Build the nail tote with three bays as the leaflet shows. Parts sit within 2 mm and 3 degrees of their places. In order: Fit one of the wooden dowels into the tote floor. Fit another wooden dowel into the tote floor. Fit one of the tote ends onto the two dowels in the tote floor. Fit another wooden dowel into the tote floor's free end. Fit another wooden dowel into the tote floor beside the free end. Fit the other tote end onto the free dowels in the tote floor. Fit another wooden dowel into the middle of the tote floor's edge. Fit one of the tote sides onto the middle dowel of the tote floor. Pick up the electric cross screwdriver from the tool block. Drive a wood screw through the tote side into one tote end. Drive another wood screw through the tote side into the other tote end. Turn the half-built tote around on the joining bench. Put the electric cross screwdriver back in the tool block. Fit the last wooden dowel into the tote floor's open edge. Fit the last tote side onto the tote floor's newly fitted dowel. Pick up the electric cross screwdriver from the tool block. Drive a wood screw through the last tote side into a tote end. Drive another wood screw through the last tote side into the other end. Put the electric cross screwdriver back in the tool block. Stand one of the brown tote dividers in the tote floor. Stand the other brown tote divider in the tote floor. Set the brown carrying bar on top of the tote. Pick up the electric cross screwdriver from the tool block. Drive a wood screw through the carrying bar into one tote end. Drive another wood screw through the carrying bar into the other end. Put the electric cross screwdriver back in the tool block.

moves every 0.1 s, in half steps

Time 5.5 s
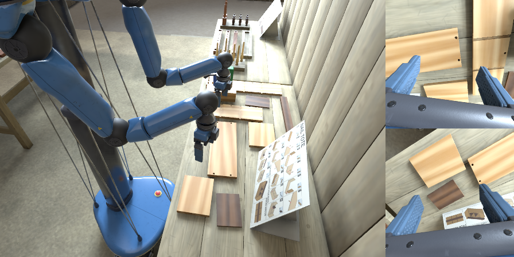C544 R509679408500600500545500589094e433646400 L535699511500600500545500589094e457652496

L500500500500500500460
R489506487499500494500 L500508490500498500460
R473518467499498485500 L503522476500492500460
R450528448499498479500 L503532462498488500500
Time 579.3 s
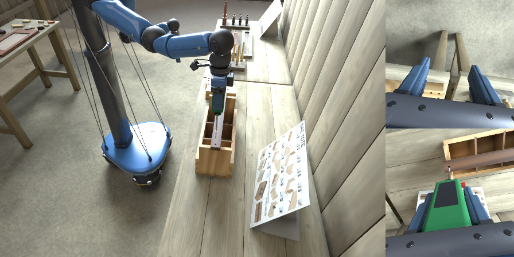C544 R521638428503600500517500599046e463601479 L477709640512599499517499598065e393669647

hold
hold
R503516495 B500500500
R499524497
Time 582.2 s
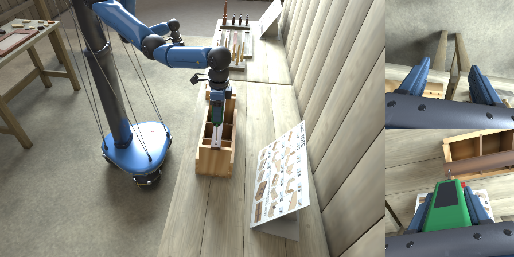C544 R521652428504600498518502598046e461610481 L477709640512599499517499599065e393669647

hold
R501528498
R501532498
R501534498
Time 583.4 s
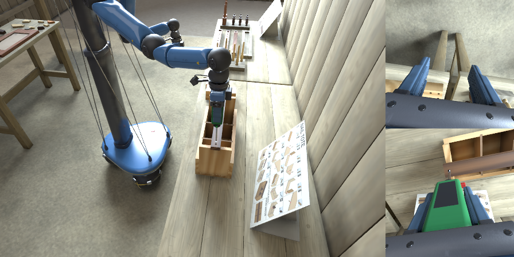C544 R521653428504600497517502598046e461610481 L477709640512599499517499598065e393669647

R502540497
R502542497
hold
hold
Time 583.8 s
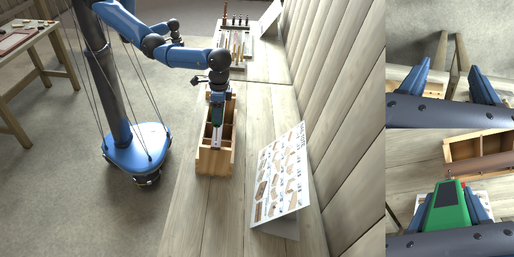C544 R521654428504600498517502598046e461609481 L477709640512599499517499599065e393669647

R502542497
hold
R502542497
hold
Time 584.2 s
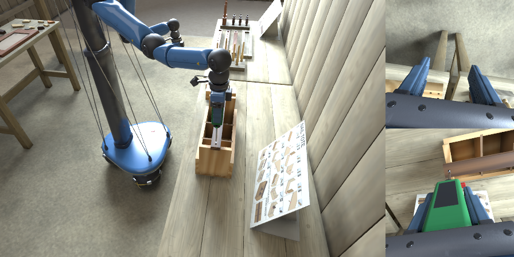C544 R521654428504600498517502598046e461609481 L477709640512599499517499599065e393669647

R502542497
R502542497
hold
R502542497
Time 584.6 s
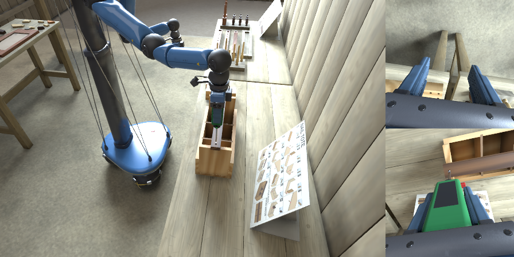C544 R521654428504600498517502599046e461609481 L477709640512599499517499599065e393669647

R502542497
hold
R502542497
R502542497
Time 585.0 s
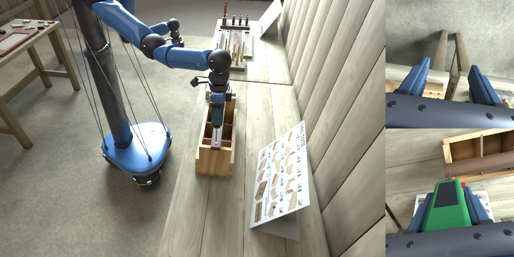C544 R521655428504600498517502599046e461610481 L477709640512599499517499599065e393669647

R502542497
R502542497
R502542497
R502542497
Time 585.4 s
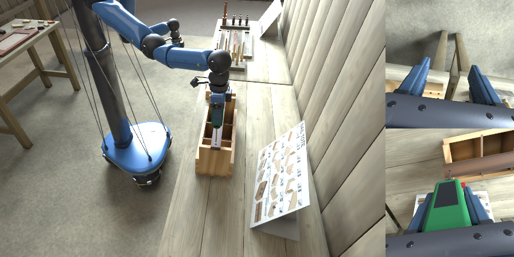C544 R521655428504600498517502599046e461610481 L477709640512599499517499599065e393669647

R502542497
R502544497
hold
hold
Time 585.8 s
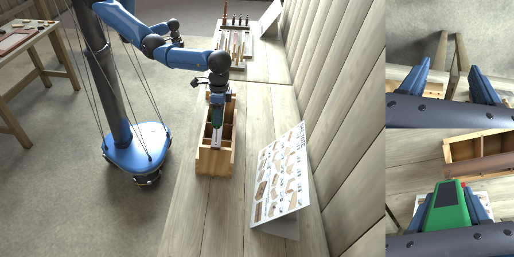C544 R521655428504600497517502599046e461610481 L477709640512599499517499599065e393669647

hold
R502542497
R502542497
R502542497
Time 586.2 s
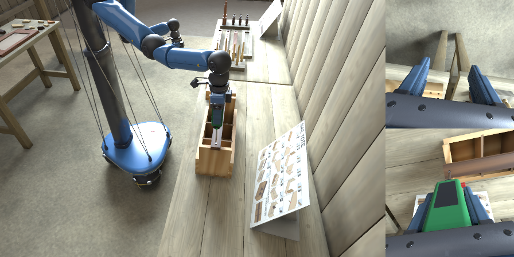C544 R521656428504600498517502599046e461610481 L477709640512599499517499599065e393669647

R502542497
R502542497
R502542497
R502542497
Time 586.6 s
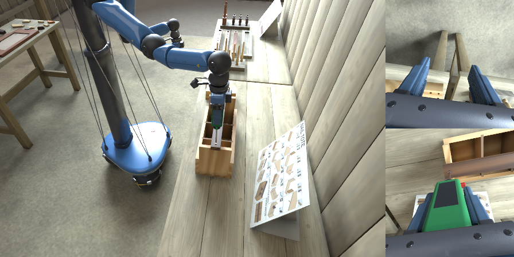C544 R521656428504600498517502599046e461610481 L477709640512599499517499599065e393669647

R502544497
hold
hold
hold
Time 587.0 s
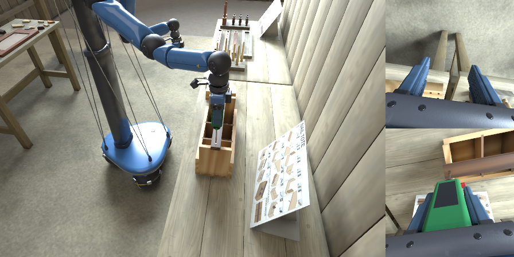C544 R521656428504600497516502599046e461610481 L477709640512599499517499599065e393669647

hold
R502542497
hold
hold
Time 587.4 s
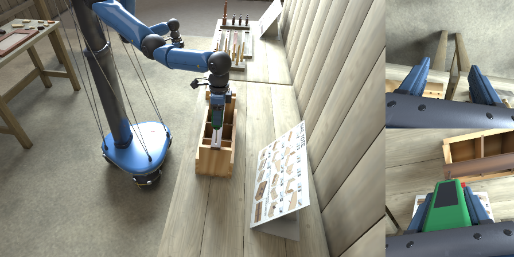C544 R521657428504600498516502599046e461610481 L477709640512599499517499599065e393669647

hold
R502542497
hold
R502542497
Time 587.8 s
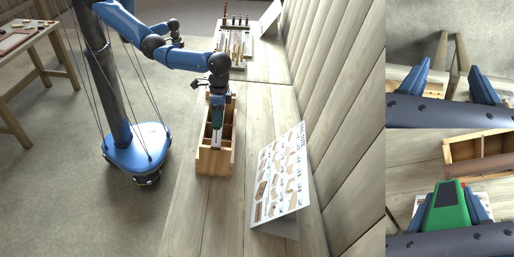C544 R521657428504600498516502599046e461610481 L477709640512599499517499599065e393669647

R502542497
R502544497
hold
hold
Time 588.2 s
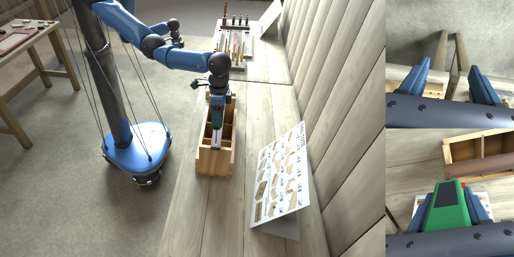C544 R521657428504600498516502599046e461610481 L477709640512599499517499599065e393669647

hold
R502544497
hold
hold
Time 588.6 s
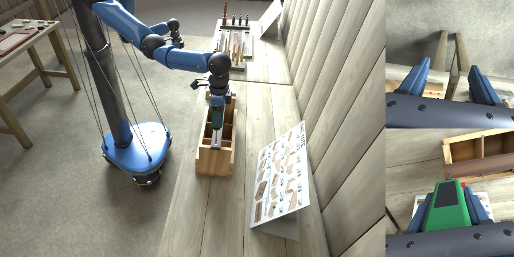C544 R521658428504600498516502599046e461610481 L477709640512599499517499599065e393669647

hold
R502544497
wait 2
R502522497
R502500497
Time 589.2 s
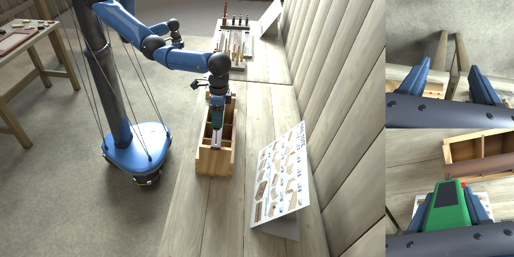C544 R521657428503600498517502599046e461611481 L477709640512599499517499598065e393669647

R502478497
R499460497
R497460501
hold
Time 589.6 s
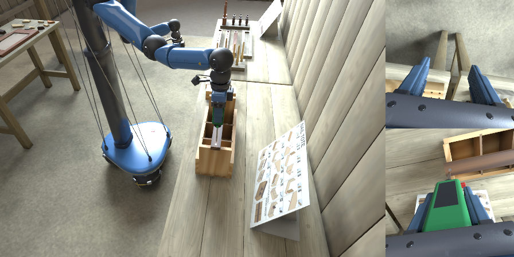C544 R522652427503600499518501598046e461609480 L478709639512599500517498598065e393669647

R498494503
hold
hold
hold
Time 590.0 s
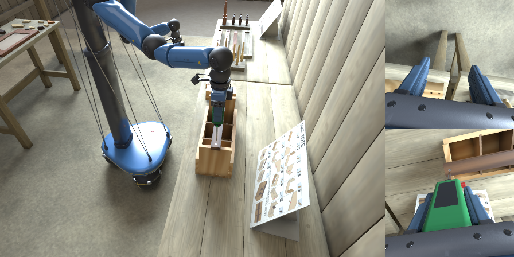C544 R522652427503600499518501598046e461608480 L477709639512599500517498598065e393669647

hold
hold
R497496501
R497498501
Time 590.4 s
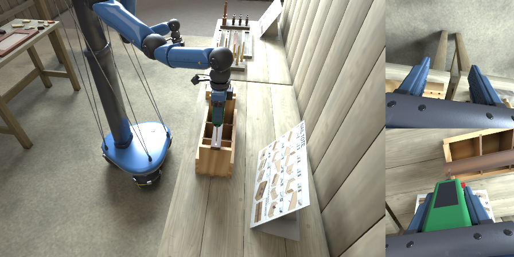C544 R522652427503600499518501598046e462608480 L477709639512599499517498598065e393669647

hold
hold
hold
R511476504496500495500
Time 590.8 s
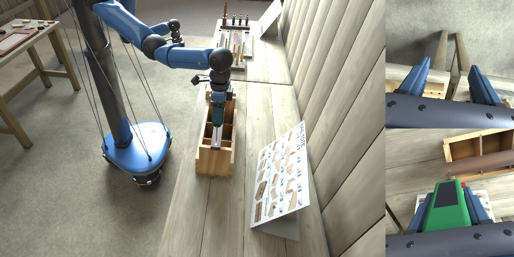C544 R522652427503600499518501598046e461609480 L477709639512599500517498598065e393669647

R525458512493502492500
R548470541492504491500
R566496570494506490500
R572516589498506492500
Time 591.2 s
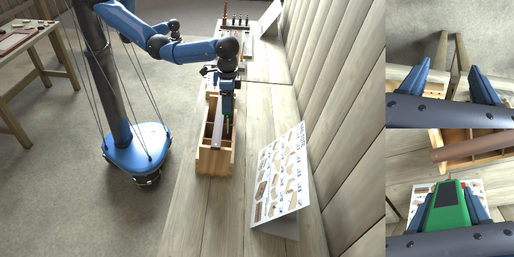C544 R533648437511599493522504597046e465611486 L477709639512599500517498598065e393669647

R568524598501506494500
R561532603503506495500
R554534604505506496500
R548532605504506498500
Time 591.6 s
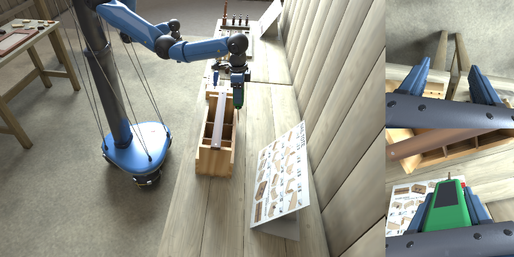C544 R547656460513599495526501596046e470617498 L478709639512599500517498598065e393669647

R544532610505506498500
R540532612
R535534612503504499500
R533532613502504501500
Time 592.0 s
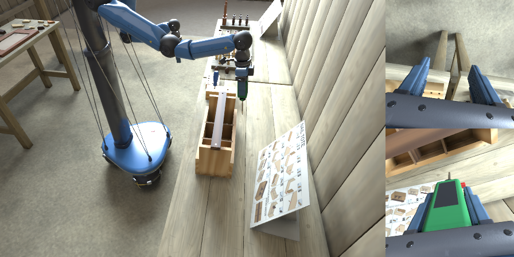C544 R555664484513599497530499595046e473622510 L477709639512599500517498598065e393669647

R530530613502502501500
R526528616
R519526617502500501500
R515524619
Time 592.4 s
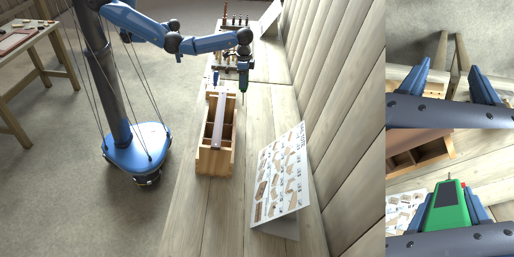C544 R561671510512599497531499595046e476624523 L477709639512599500517498598065e393669647

R510524621
R504524619501498503500
R499520619501496503500
R494518621501496503500
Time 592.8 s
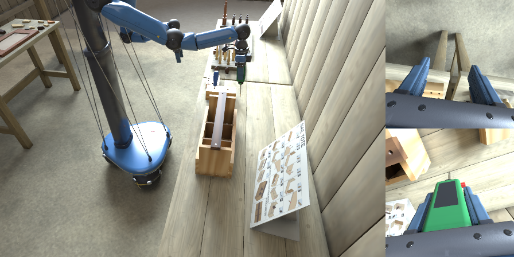C544 R562676536511599498529499596046e476626536 L477709639512599500517498598065e393669647

R489520620501496503500
R483520619501496503500
R478520621501494503500
R472518618501494503500
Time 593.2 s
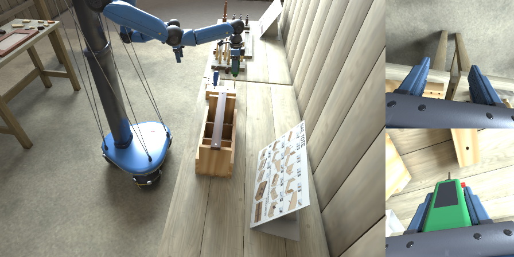C544 R558681563508600498525500597046e474628549 L477709639512599500517498598065e393669647

R468516617501494503500
R462516616501494503500
R457516613502494504500
R451514610502494505500
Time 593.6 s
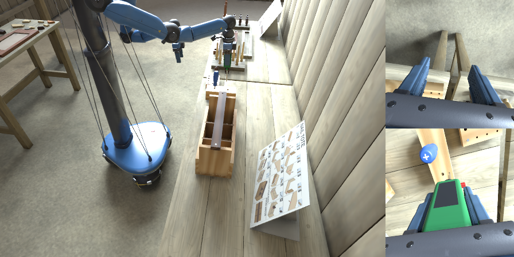C544 R549685588506600499521500598046e471629562 L477709639512599499517498598065e393669647

R448514604502494505500
R453512586500496504500
R464508564501496503500
R480502535
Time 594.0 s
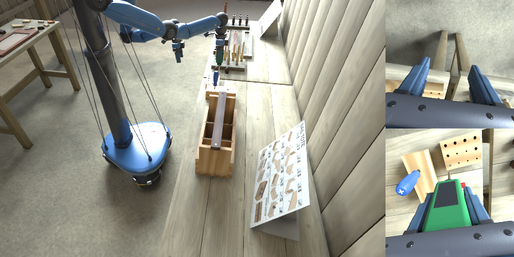C544 R540688606503600499518500598046e467630571 L477709640512599499517498598065e393669647

hold
hold
hold
hold
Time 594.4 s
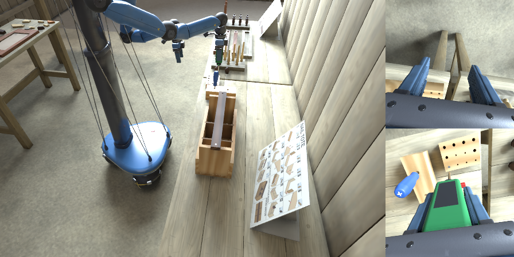C544 R540688606503600500518500598046e466630571 L477709639512599500517498598065e393669647

hold
R499496502
hold
R500496500
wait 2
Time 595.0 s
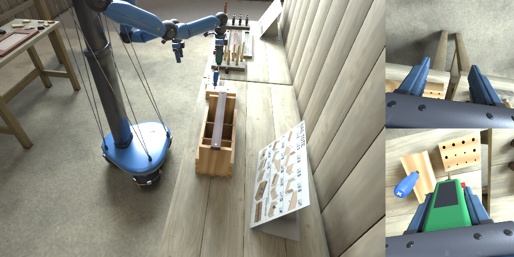C544 R540688606503600500518500598046e466630571 L477709639512599499517498598065e393669647

hold
R496526500
R491552500499500502500
R491552500
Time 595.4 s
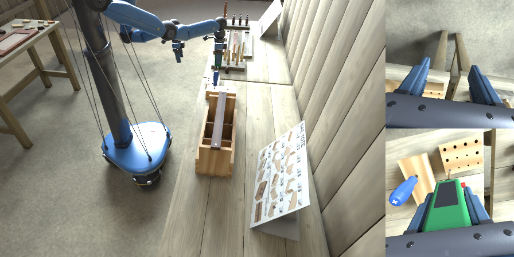C544 R539696606502600499518500598046e466630572 L477709639512599499517498598065e393669647

R497534501
R500522500
R500514500
R498510499
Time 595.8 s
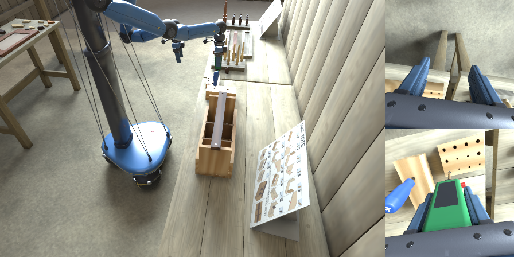C544 R539700606503600499518500598046e467629572 L477709639512599499517498598065e393669647

hold
hold
R498508499
hold
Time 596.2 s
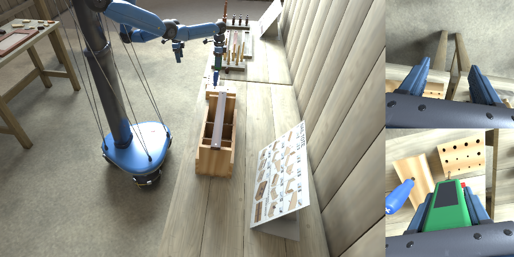C544 R539700606503600499518500598046e467629572 L477709639512599499517498598065e393669647

hold
R498502499
R498498499
hold
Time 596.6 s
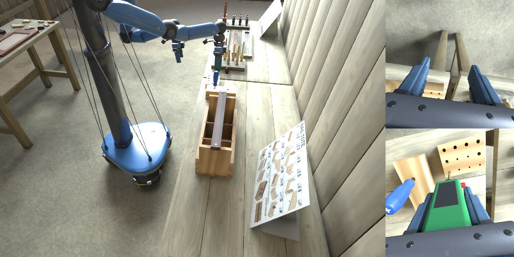C544 R539700606503600499518500598046e467629572 L477709639512599499517498598065e393669647

hold
hold
R498496499
R498494499
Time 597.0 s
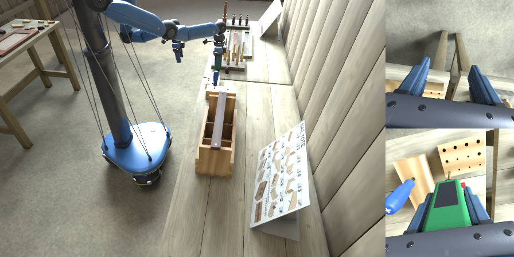C544 R539700606503600499518500598046e466630572 L477709639512599499517498598065e393669647

R500490500
R500488500
R500488500
R498488499
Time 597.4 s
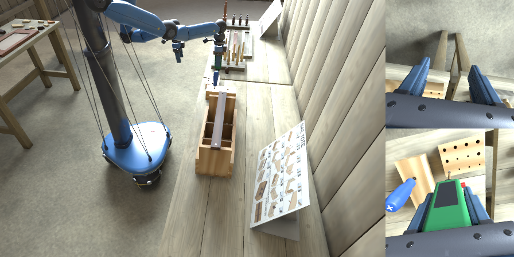C544 R539698606502600499518500598046e466630572 L477709639512599499517498598065e393669647

R500486500
R500486500
R500484500
R499484502
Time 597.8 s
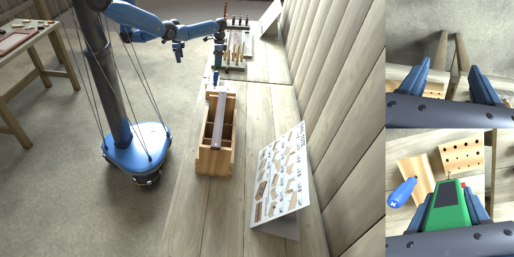C544 R539696606502600499518500598046e466630572 L477709639512599499517498598065e393669647

R499484502
R498484499
R498482499
R500482500
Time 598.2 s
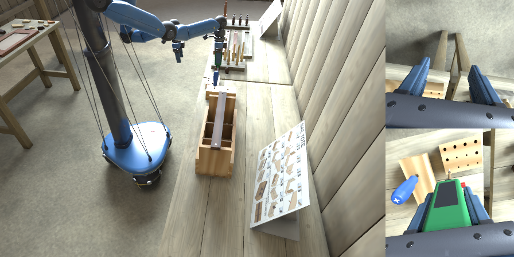C544 R539692606502600499518500598046e466631571 L477709639512599499517498598065e393669647

R500478500
R500474500
R498472499
R499470502
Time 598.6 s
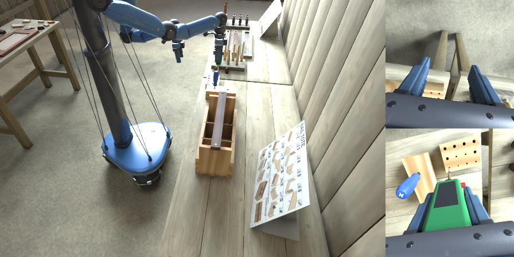C544 R539687606502600499518500598046e466631571 L477709639512599499517498598065e393669647

R499480502
R500490500
hold
hold
hold
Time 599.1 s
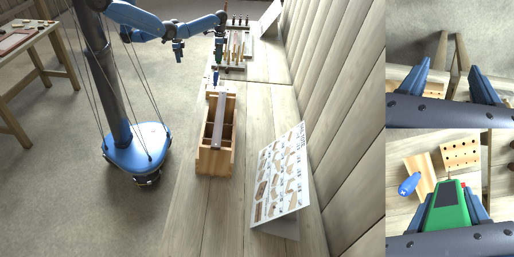C544 R539686606502600499518500598046e466630572 L477709639512599499517498598065e393669647

hold
R502476492
R509454480499498497500
R528446454
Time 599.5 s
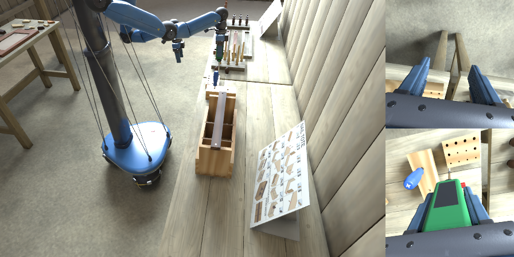C544 R541680603504600499517500599046e466631571 L477709640512599499517499598065e393669647

R544452426499500497500
R554452409
R554454400
R551452398
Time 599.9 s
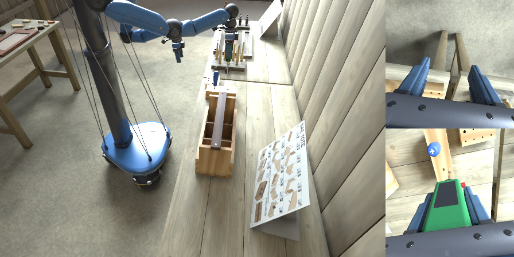C544 R553670582504600499517500599046e473625562 L478709639512599499517498598065e393669647

R544450398
R536450396
R531448393500502500500
R527448391
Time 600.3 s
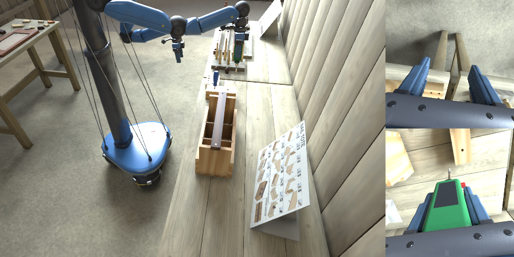C544 R561659559504600499518500598046e480617551 L477709640512599499517499598065e393669647

R523446391
R515446392499500502500
R510444393
R503444394
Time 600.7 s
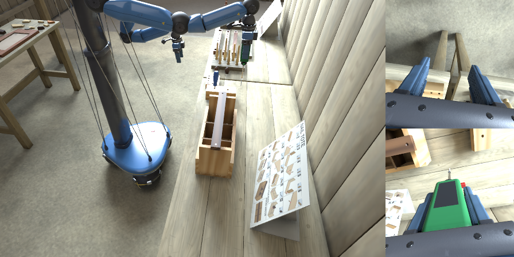C544 R564648535503600499518500598046e484608539 L478709639512599499517498598065e393669647

R498446398
R496452413500500500500
R493464436
R495478468
